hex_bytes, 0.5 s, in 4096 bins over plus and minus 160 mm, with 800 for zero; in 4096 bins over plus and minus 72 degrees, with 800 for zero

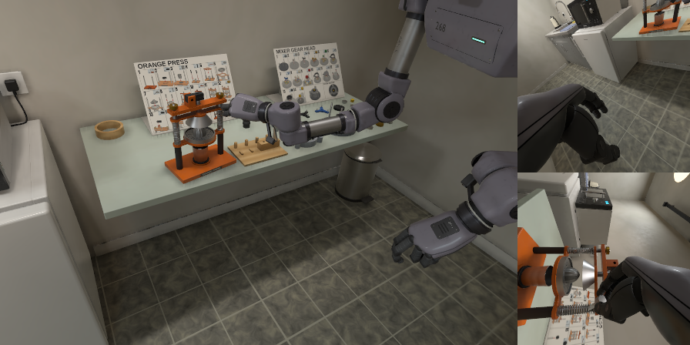R -66 477 993, -42 47 78, -89 -39 -24, 9, tips 14 35 124, 21 59 126, 5 59 125, -12 43 55, -28 40 51. L 376 531 469, 11 98 17, 99 -12 8, 59, tips 15 -9 124, 24 -84 125, 5 -84 126, -11 -40 66, -27 -37 60. Base. Camera 1479, 3 58 81, 100 -6 0

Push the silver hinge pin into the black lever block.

882BEB65A66A6416E4FFF80080080080080080080080080080080080080080080080080080080080080061B800800800800800800800800800800800800800800800800800800
